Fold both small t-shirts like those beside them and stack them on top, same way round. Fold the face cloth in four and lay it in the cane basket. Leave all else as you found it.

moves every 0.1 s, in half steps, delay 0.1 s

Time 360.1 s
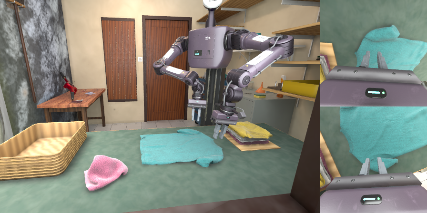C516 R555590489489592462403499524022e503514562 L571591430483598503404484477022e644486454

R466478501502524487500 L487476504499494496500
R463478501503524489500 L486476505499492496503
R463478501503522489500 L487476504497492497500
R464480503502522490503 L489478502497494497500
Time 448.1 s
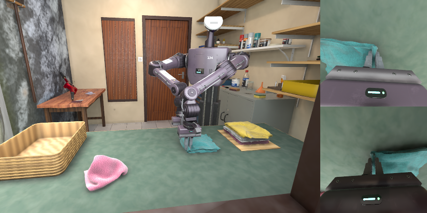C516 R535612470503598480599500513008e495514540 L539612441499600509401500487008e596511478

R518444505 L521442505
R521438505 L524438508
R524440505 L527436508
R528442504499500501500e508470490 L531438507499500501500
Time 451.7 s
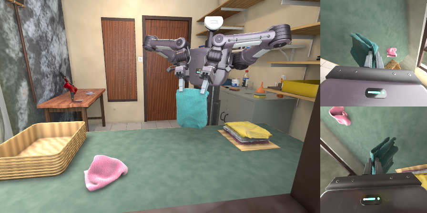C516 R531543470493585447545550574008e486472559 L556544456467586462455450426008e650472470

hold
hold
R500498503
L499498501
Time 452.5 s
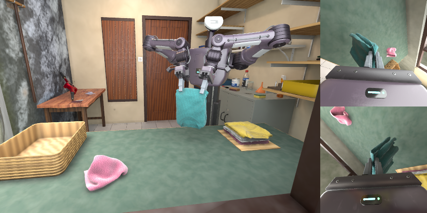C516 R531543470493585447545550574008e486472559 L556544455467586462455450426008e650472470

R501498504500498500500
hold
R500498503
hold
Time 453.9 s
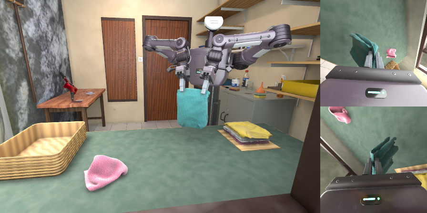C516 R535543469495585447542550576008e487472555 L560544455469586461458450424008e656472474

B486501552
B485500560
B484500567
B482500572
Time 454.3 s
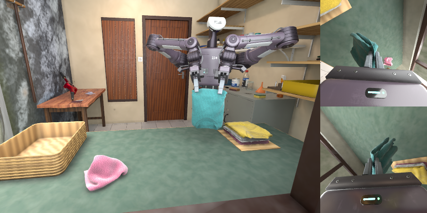C516 R559543465504585447528550582008e498472540 L586543455476586456471450418008e678472491

B481501574
B481501575
B482500573
B483500569
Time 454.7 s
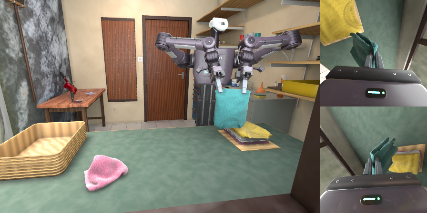C516 R591543465516585449509550586008e514472525 L620544462487586451491450414008e701472518

B485500563
B487500555
B489500545
B491501534
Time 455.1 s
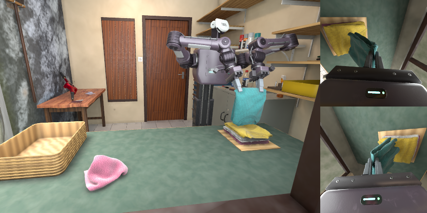C516 R618543472525585454492550586008e528472516 L647544474496586450508450414008e714472542

B494501522
B498500510
hold
hold
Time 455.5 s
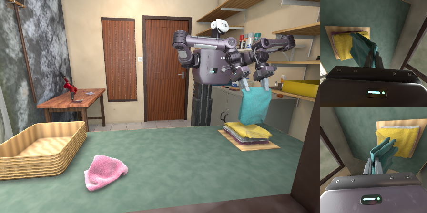C516 R624543474527585455488550586008e532472514 L652543478499586449512450414008e716472548

hold
hold
hold
hold
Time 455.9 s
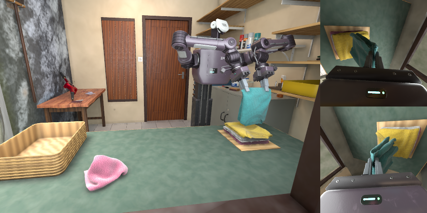C516 R623543474527585455488550586008e532472514 L652544477499586450511450414008e716472547

hold
hold
hold
hold
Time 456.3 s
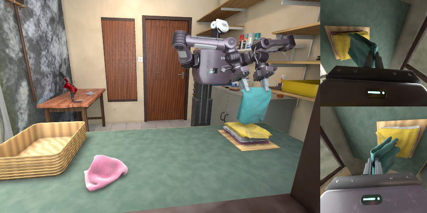C516 R623543474527585455488550586008e532472514 L652544477499586450511450414008e716472547

hold
hold
hold
hold
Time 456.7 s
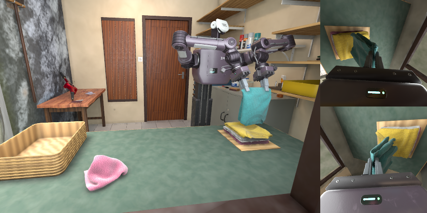C516 R623543474527585455488550586008e532472514 L652544477499586450511450414008e716472548

hold
hold
hold
hold
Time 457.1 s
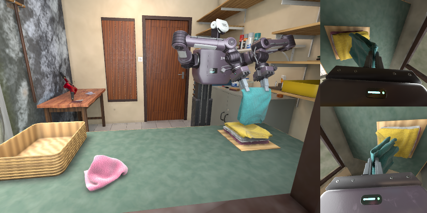C516 R623543474527585455488550586008e532472514 L652544477499586450511450414008e716472548

hold
hold
hold
hold
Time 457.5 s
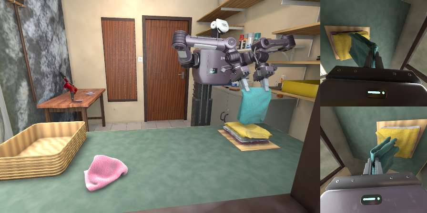C516 R623543474527585455488550586008e532472514 L652544477499586450511450414008e716472548

hold
hold
hold
hold
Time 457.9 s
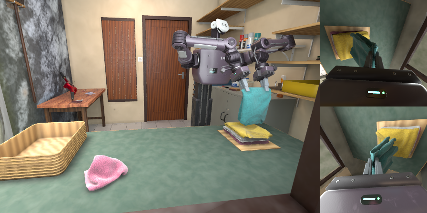C516 R623543474527585455488550586008e532472514 L652544477499586450511450414008e716472548

hold
hold
R499498496 L499498496
R498498486 L499498487
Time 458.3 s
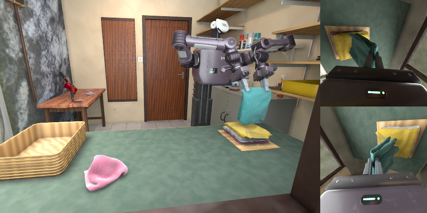C516 R623543474527585455488550586008e532472514 L652544477499586450511450414008e716472547

R497498476497500500500 L498498477497500500500
R497500467 L497500467
R498500462497500500500 L498500459497500500500
R498498456497500500500 L498498456497500500500
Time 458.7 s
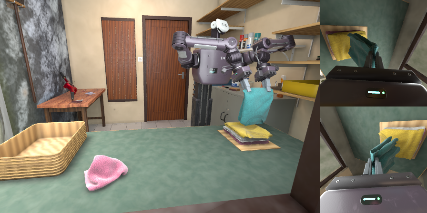C516 R623543467527584454488551585008e532473513 L652544471499586449511449415008e714473545

R498498453496500498500 L499496455496500501500
R498498453496500498500 L499498455496500501500
R499498455494500500500e514502495 L499498455494500500500
R501498456 L501498453e478500482
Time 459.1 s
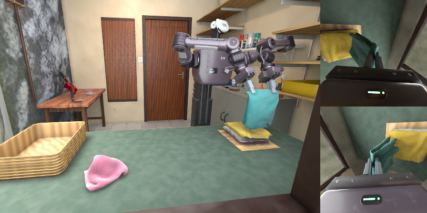C516 R623543455528583451488554584008e534475512 L652544459498584446511446416008e710474541

R502500455496500498500 L502500455496500498500
R501504453496500498500 L502502455494500500500
R501508453494500500500 L501508456
R502510458 L501510456496498501500
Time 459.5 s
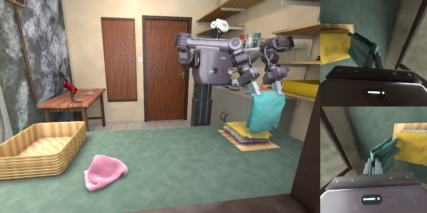C516 R623544445528581449489556582008e537476511 L652545449499583444510444418008e706475537

R502516460496500498500 L502514458494498500500
R500520465494500500500 L502520463494500500500
R501524480494500500500 L499526482494500500500
R500526497494500500500 L500528500494500500500
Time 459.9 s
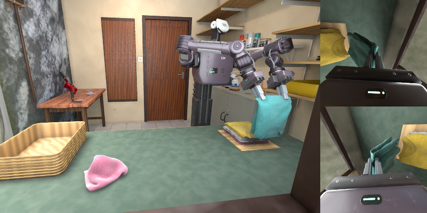C516 R624548436528580446489558581008e539480509 L652549440499581442511442419008e703479534

R498522510496500498500 L500520508
R498514513 L499512511497500500500
R497506508 L498506507
L498502504
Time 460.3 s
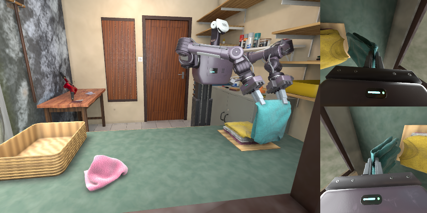C516 R624553437529578445489560579008e538482509 L652553441499580440510440421008e705480534

hold
hold
hold
hold
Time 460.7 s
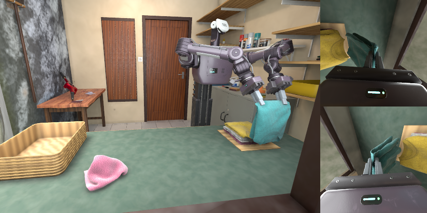C516 R624553437529578445489560579008e538482509 L652554441499580440510440421008e705480534

hold
hold
hold
hold
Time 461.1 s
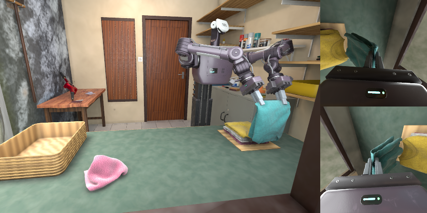C516 R624553437529578445489560579008e538482509 L652554441499580440510440421008e705480534

R500498503
hold
hold
hold
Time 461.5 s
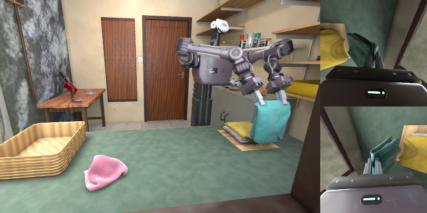C516 R624553437529578445489560579008e538482509 L652554441499580440510440421008e705480534

hold
hold
hold
hold
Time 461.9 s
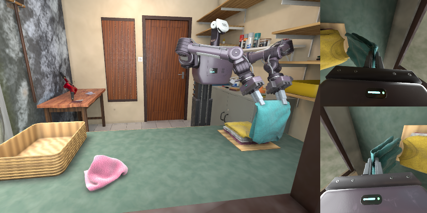C516 R624553437529578445489560579008e538482509 L652554441499580440510440421008e705480534

hold
hold
hold
hold
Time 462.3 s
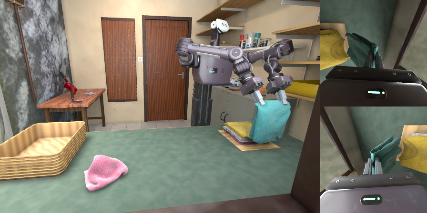C516 R624553437529578445489560579008e538482509 L652554441499580440510440421008e705480534

hold
hold
hold
hold
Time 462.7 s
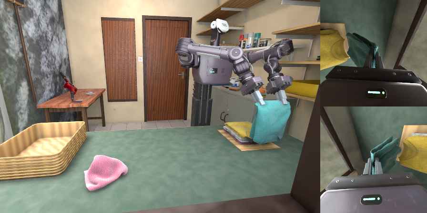C516 R624553437529578445489560579008e538482509 L652554441499580440510440421008e705480534

R498504504497500500500 L498504504497498500500e494500497
R500510506e507502499 L498510507e493498495
R499518511497502500500 L498516513497500500500e500508497
R499520517494502500500 L499518517496500498500
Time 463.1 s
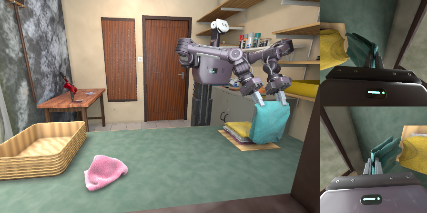C516 R624556438528577443490561578008e538482509 L652556442500579438511439422008e705480534

R496520528 L497520527494500500500
R494516535497500500500 L496518534
R494514538496500498500 L495516539497500500500
R495514539496500498500 L495514539496500498500
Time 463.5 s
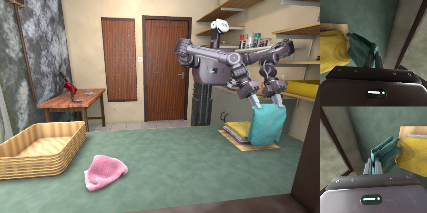C516 R623560444528576441490563577008e535484509 L651560448500577436510437423008e708482536

R494516538496500501500 L495516537494498500500
R495518537496500501500 L494518535
R496520534496500498500 L494520535496500498500
R496522534496500498500e494508500 L496522534493500498500e504506502
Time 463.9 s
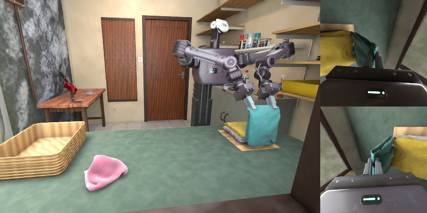C516 R622563452529574439490566575008e532486509 L650564455500575434510434425008e711484537

R494524535494500500500e497506500 L496522534494500500500
R496522534493498498500 L496522534494500500500
R494524532494500500500 L496524534494500500500
R496524531494500500500 L494524532494500500500
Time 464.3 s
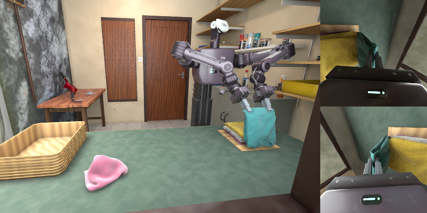C516 R621569459529571436491569572008e531488509 L649569462501572431510431428008e712486538

R496524531494500500500 L496524531494500500500
R494526532494500500500 L496524531493500498500
R497524532493500498500 L496524531493500498500
R494524532493500498500 L494524532494500500500
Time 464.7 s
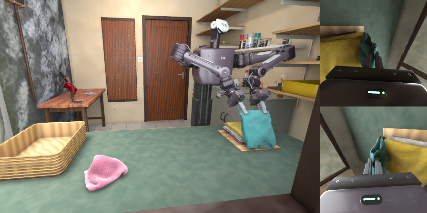C516 R620575465530568433491572569008e531491509 L649575469501569428509428431008e713490538

R494524532494500500500e507510496 L494524532494500500500e495510494
R496524531494500500500 L494524532494500500500
R497524532494500500500 L496524531494500500500
R496524534494500500500 L496524531494500500500
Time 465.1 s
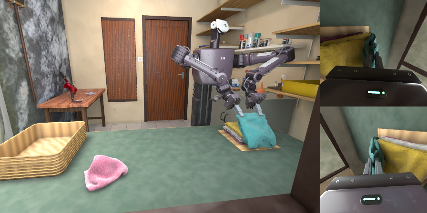C516 R619581472530565430492575565008e532494508 L647581476501566425509425434008e712492537

R497524532494500500500 L494524532493500498500
R496524531494500500500 L494524532493500498500
R496522528496498498500 L496522528494500500500
R496518525496500498500 L496518525e488502490
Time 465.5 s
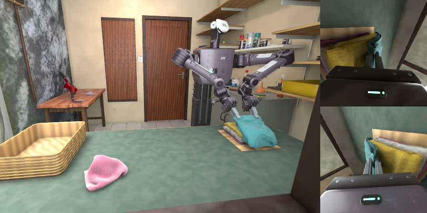C516 R618586478530562427492578562008e534497507 L647586482502563422508422438008e711496535

R496512520 L496514520497500500500
R498510515497500500500 L498508513
L497504508
L498500504
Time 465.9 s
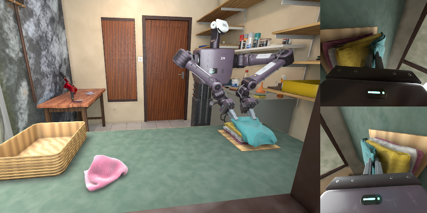C516 R618589482530560426492579561008e536498507 L646589485502561421508421439008e709496534

hold
hold
hold
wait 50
R498502507 L498500507497500500500
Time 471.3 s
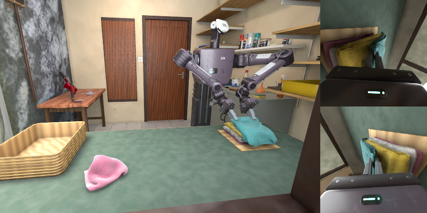C516 R618589482530560426492579561008e536498507 L646589485502561421508421439008e709496534

R498504510 L498504510
R498506515497498500500 L499506514497500500500
R498508518 L498508518496500498500
R495510521497500500500 L496510522
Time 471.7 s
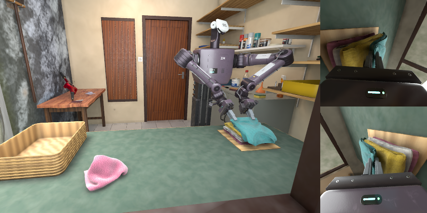C516 R617591484531559425492580560008e538498506 L646591488502560420508420441008e708497533

R495512524497500500500 L496512525497500500500
R496512525497500500500 L497512524496500498500
R496512525497500500500 L496512525496500498500
R496510525497500500500 L496510525497500500500
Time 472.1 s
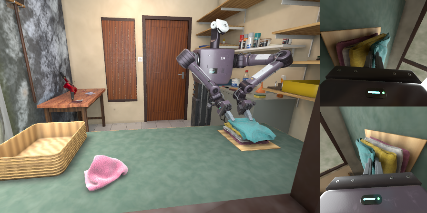C516 R617594489531557424492581558008e542499506 L645594493503558418507418443008e705498531

R498508521 L496508520
R498506515499500499500 L498506515
R498504513 L498504513
hold
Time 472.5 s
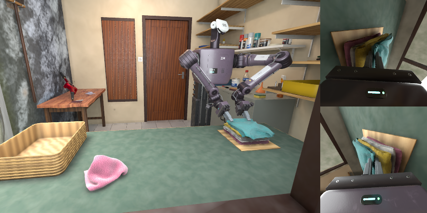C516 R616595493531556424493582557008e545499505 L645596496502557418507418443008e703500530

hold
hold
hold
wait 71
L499498501497500500500
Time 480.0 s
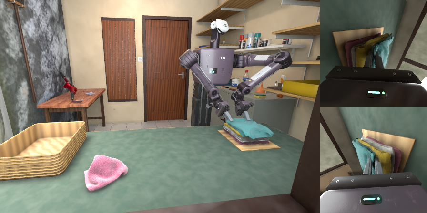C516 R616595493531556424493582557008e545500505 L645596497502557418507418443008e703500530

hold
hold
hold
R500500503
L500500503
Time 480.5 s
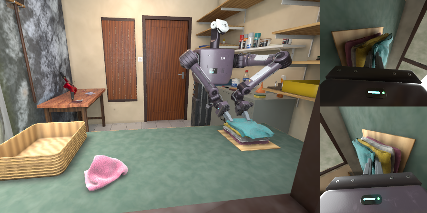C516 R616596493531556424493582557008e545500505 L645596496502556417507418444008e702499529

hold
hold
hold
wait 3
Re494502500
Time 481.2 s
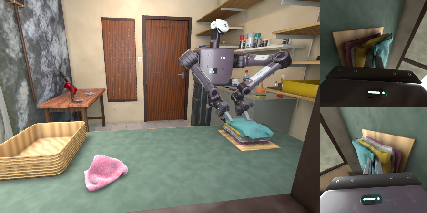C516 R616596493531556424493582557008e545500505 L645596497502556417507418444008e702499529

R499498501499500501520e487508501 L500498503500500500520
R499496501e493504501 L499496501
R499494501e497498500 L499494501
Re500496500 L499494501
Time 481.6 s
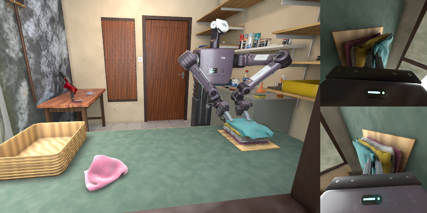C516 R616595493531556423492582557023e543500505 L645595496502557418507418444020e702499530

R500498503499500499500e500498500
hold
hold
hold
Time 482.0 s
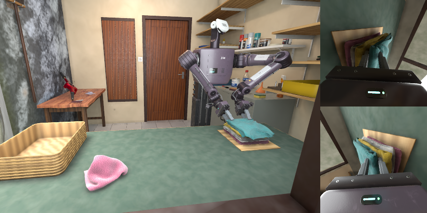C516 R616595493531556423493582556028e543500505 L645595496502556418507418444028e703499530

L500498503
R500498508 L500498508
R496496517 L498496515
R494494527 L494494527
R496492534 L494492535501498501500
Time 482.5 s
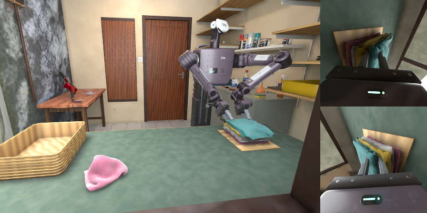C516 R616594496531556423493582556028e544501505 L644595499502556418507418444028e704501530

R495488539 L495488542
R494484544501500501500 L495486545
R494478538504500502500 L493478536503500500500
R497472530508500500500 L492472527507500502500
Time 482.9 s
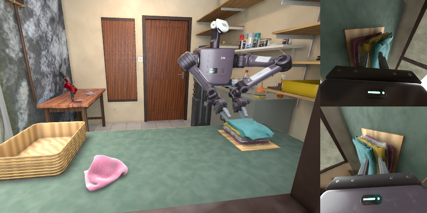C516 R615592504531557424492582557028e539505506 L643592507503557418508418443028e710507535

R502466517511500501500 L495466515513500502500
R504462504514500501500 L497462506514502503500
R504466502513498499500 L496468501511502503500
R503474500508498500500 L493476498507502502500
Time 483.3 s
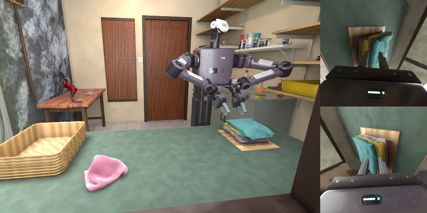C516 R615585506530564429491576565028e516523519 L643585510501565424509424436028e726521555

R502480496506500500500 L500480497506500500500
R503482497506500500500 L494480497507502502500
R504480499506500500500 L497482497507500502500e496576585
R500478497506500500500 L503480497506500500500
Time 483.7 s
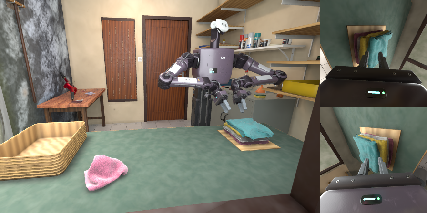C516 R615581506530568434490572569028e510543536 L642581509500570428510429431028e728539574

R500476494506500500500 L502476496506500500500
R498478491507500499500e526584600 L503476494506500500500
R495478491508502500500e541574598 L506478492507500499500
R495476488508502503500e568574598 L508476488508500500500e425574555
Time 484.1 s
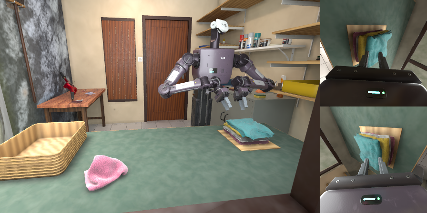C516 R615576505530572438490567573028e516562559 L643576508500574432510433427028e717556591

R495470480510500502500e606574601 L511472482511498501500e400578545
R493468471513502502500e628560587 L514470477514498501500e384572524
R492470467513502502500e628538551 L515470472513500502500e388556499
R492472464511500503500e610522516 L514472468511500501500e406538477
